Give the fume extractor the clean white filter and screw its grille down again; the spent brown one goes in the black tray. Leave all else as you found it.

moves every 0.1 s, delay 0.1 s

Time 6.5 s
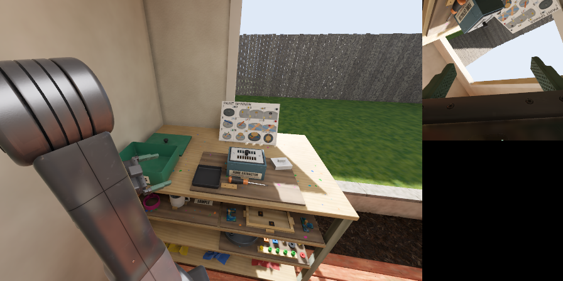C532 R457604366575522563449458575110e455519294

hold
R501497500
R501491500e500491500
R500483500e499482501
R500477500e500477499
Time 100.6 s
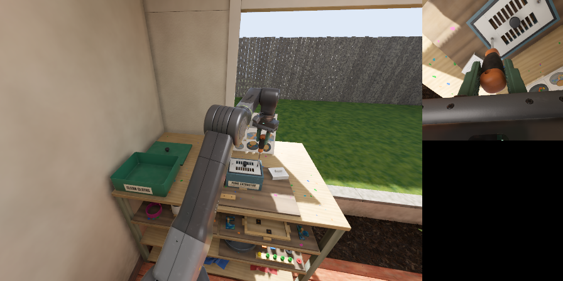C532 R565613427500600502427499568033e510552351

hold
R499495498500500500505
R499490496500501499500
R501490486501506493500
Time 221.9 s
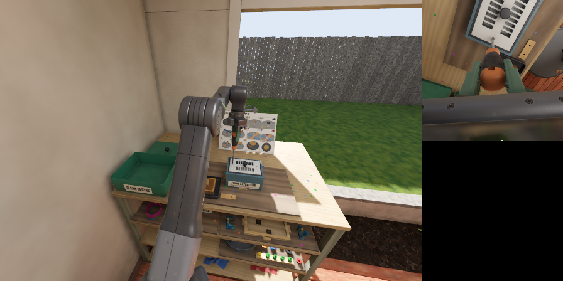C532 R532613434500600500544500410031e494545350

R498499500500441500500
R498499500500441500500
R498498499500441500500
R498498498500441500500
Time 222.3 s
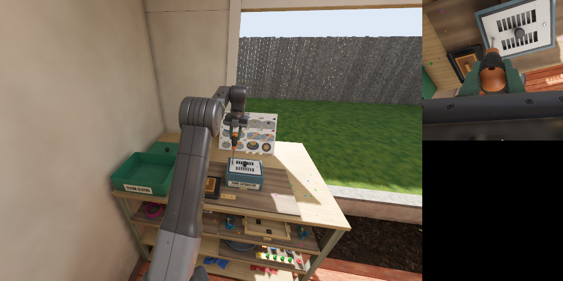C532 R531613435499600500597501476031e494546351

R497498498500441500500
R498499498500441500500
R498499497501441500500
R499499497501441500500
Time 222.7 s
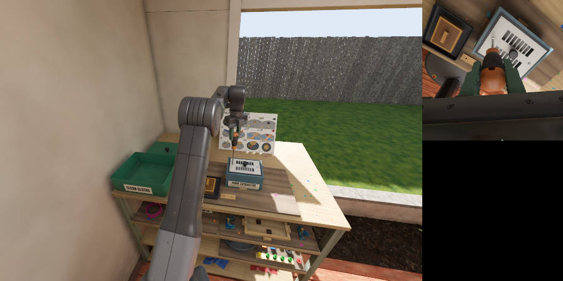C532 R531613435500600499581501559031e493546351

R499498497500441500500
R499499497500441500500
R499500497500445500500
R499502497500466500500
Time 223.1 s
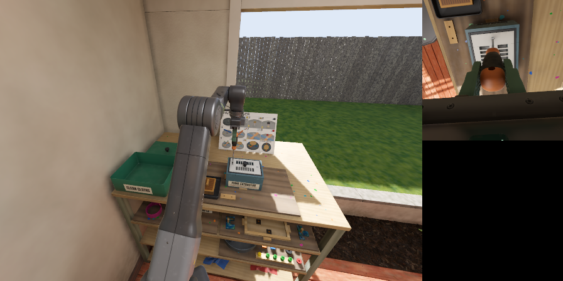C532 R530613434500600499507501600031e493545350

R499505498500492500500
R500504500500522500500
R500502500500546500500
R500502500500557500500
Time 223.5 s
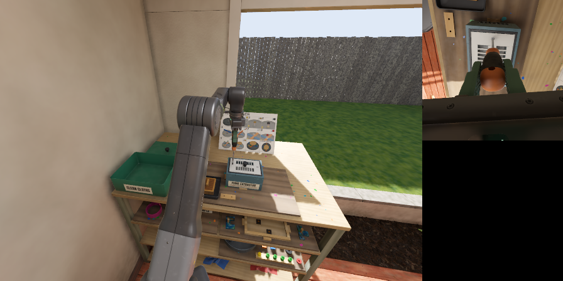C532 R531614434500600499510501599031e493545350

R500502500500559500500
R500502500500560500500
R501502500500560500500
R501502499500560500500
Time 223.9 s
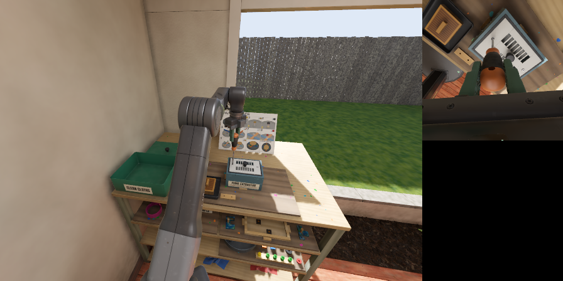C532 R531614435500600499582500557031e493546351

R501502499501560500500
R501502498501560500500
R501502499500560500500
R501502499500560500500
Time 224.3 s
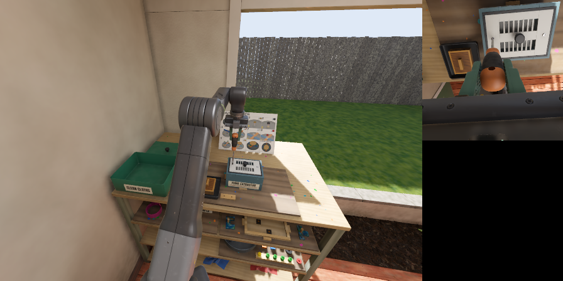C532 R532614435500600500597500474031e494546351

R500502498501560500500
R500502497501560500500
R500502498501560500500
R500502498500560500500
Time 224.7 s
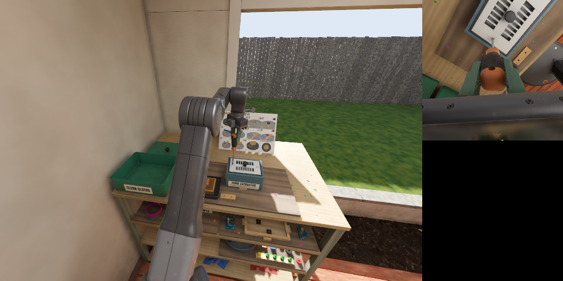C532 R532614434500600500542500409031e494545351

R499502498501560500500
R499502497501560500500
R499502497501560500500
R498502498500560500500
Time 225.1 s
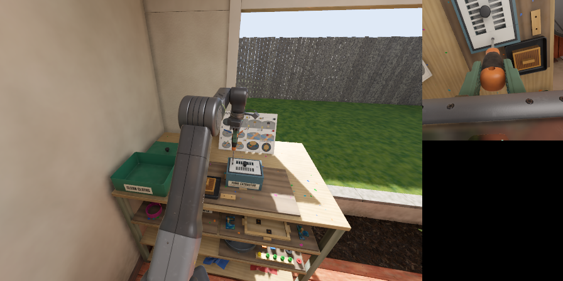C532 R532614434500600500458500409031e494545350

R498502498500560500500
R498502498500560499500
R498502498500556499500
R498502499500536500500
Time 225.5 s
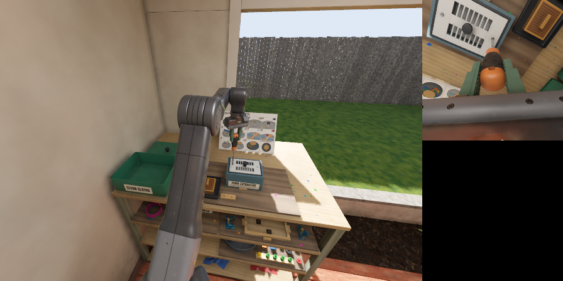C532 R532614433500600500407500464031e494544349

R499502499500514500500
hold
hold
R499498498
R500495498500497500500
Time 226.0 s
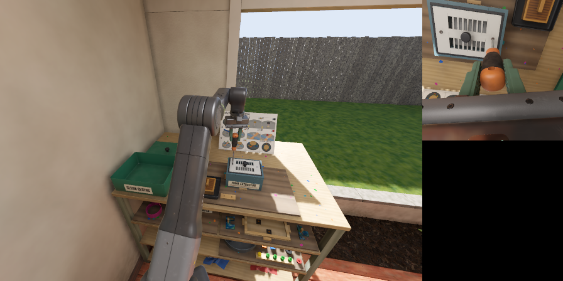C532 R531614433500600500400500495031e493544349

R500494499500477500500
R501496499500454500500
R501498499500443500500
R501499499501441500500
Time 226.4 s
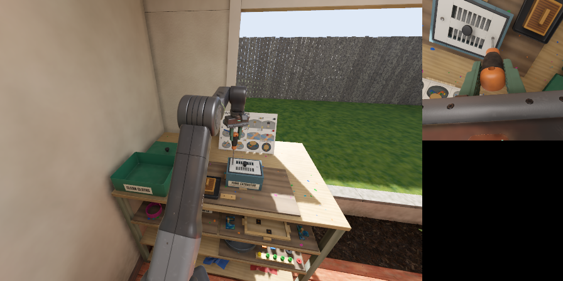C532 R532613433500600500408500462031e493544349

R500499500501441500500
R500498500500442500500
R499499500500442500500
R499499500500441500500
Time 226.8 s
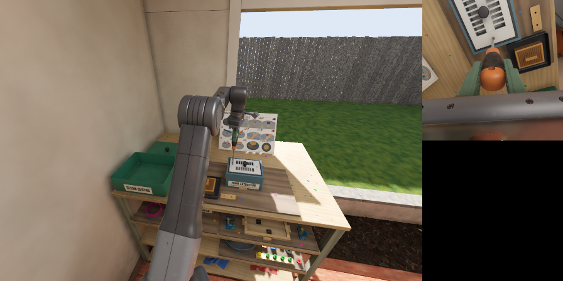C532 R532613434500600501470501405031e494544349

R499499500500441500500
R499499500500441500500
R499499500500441500500
R498499500500441500500
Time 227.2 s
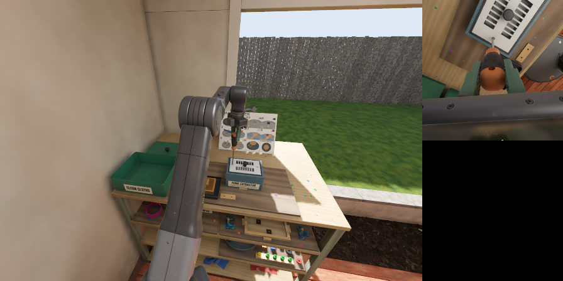C532 R532613434500600500553501415031e494545350

R498499499500441500500
R498498499500441500500
R498498498500441500500
R498499498500441500500
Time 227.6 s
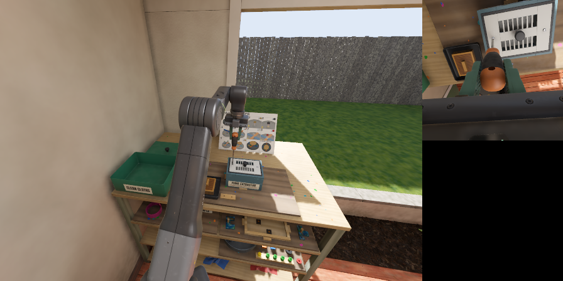C532 R531613435499600500599501487031e494546351

R498499498500441500500
R498498498501441500500
R498498497501441500500
R499498497500441500500
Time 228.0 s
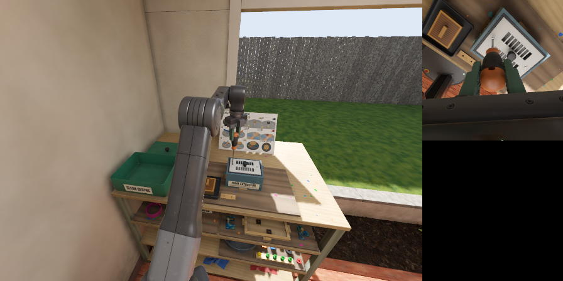C532 R531613435500600499574501567031e493545350

R499499497500441500500
R499500497500445500500
R500499497500466500500
R500499498500487500500
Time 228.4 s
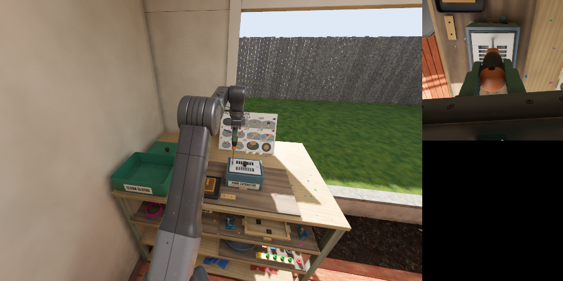C532 R530613434500600499498501600031e493545350

hold
hold
R499502499
R499505499500504500500
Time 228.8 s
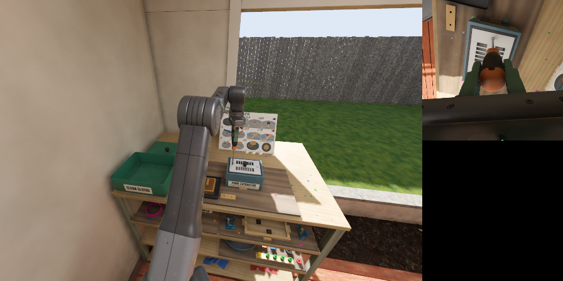C532 R531613434500600499486501599031e493545350

R499504500500524500500
R499502500500546500500
R500502500500557500500
R500502500501560500500
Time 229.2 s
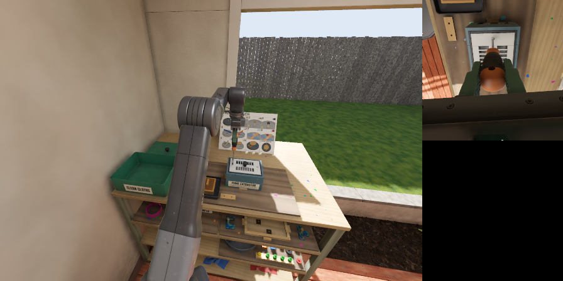C532 R531614434500600499520501598031e493545351

R500502500501560500500
R500502500500559500500
R501502500500559500500
R501502499501557500500
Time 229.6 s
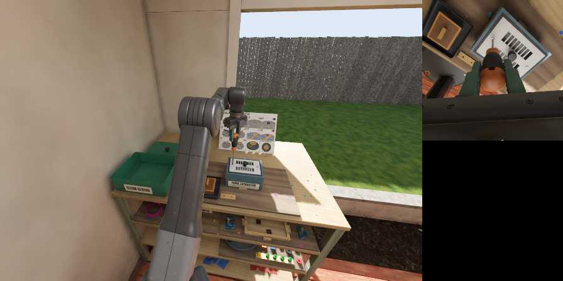C532 R531614435500600499588500548031e493546351

R500502499501544500500
R500502499501529500500
R500502499501522501500
R500502499501521501500
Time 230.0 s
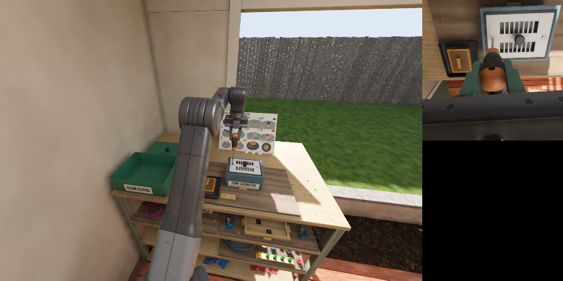C532 R531614435500600499599500485031e494546351

R499502499501520500500
R499502499500520500500
R499502499500520500500
R500502499501520500500
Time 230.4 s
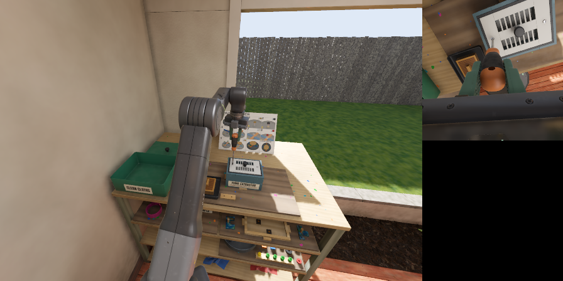C532 R532614435500600500590500457031e494546351

R499502499501520500500
R500502499501520500500
R500502499501520500500
R500502499501520500500
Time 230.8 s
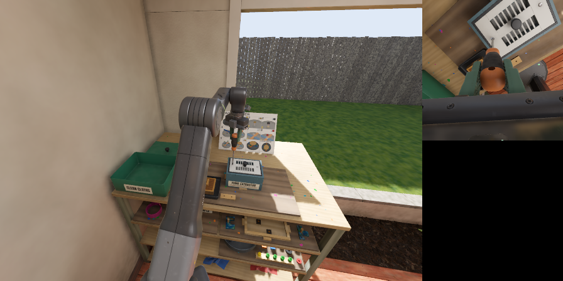C532 R532614435500600500577500436031e494546351

R499502499501520500500
R499502499501520500500
R499502499501520500500
R499502499501520500500
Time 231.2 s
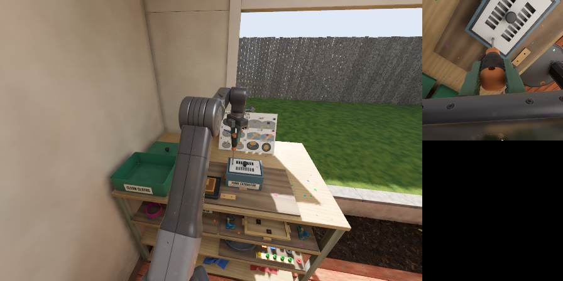C532 R532614435500600500552500414031e494546351

R499502499501520500500
R499502499501522500500
R499502498501536500500
R499502498501548500500
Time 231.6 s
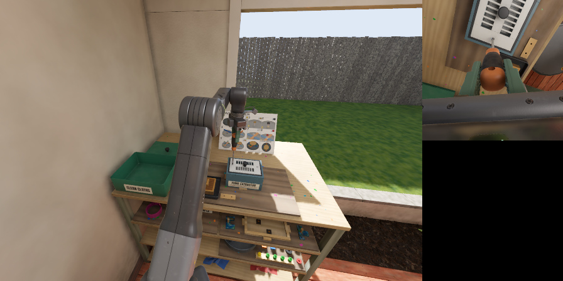C532 R532614434500600500524500403031e494545350

R499502498501542500500
R499502498501529500500
R499502499501521500500
R499502499500520500500
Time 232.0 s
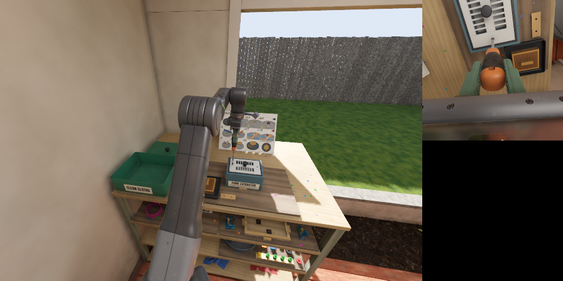C532 R532614434500600500472500404031e494545350

R499502499500520500500
R499502498501523500500
R499502498501537500500
R498502498500551500500
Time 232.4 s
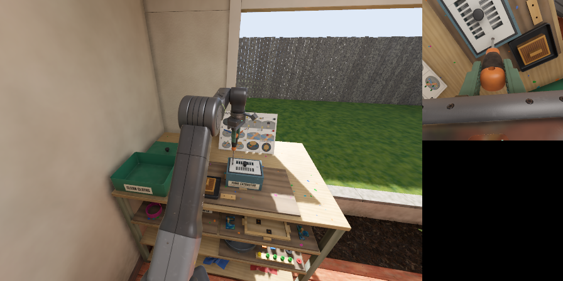C532 R532614434500600500445500416031e494545350

R498502498500558500500
R499499499500498500500
R500499499
hold
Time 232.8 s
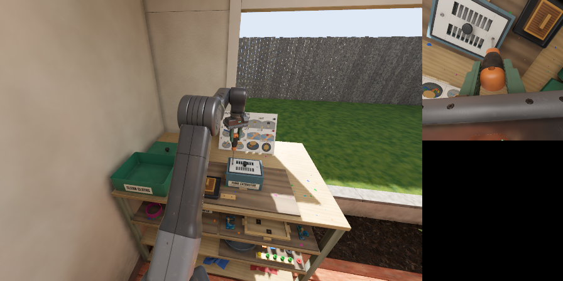C532 R532614433500600500412500453031e494544349

hold
hold
R499500499
R499501499500502500500
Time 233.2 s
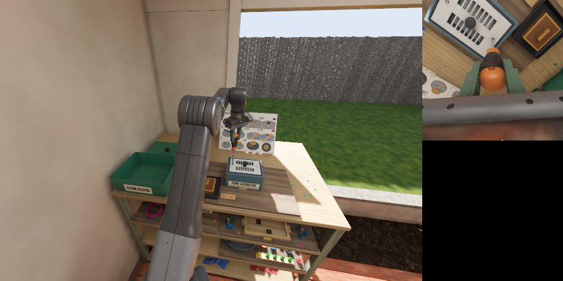C532 R532614433500600500418500443031e494544349

R499502498501515500500
R499502498501529500500
R498502498500537500500
R498502499500537500500
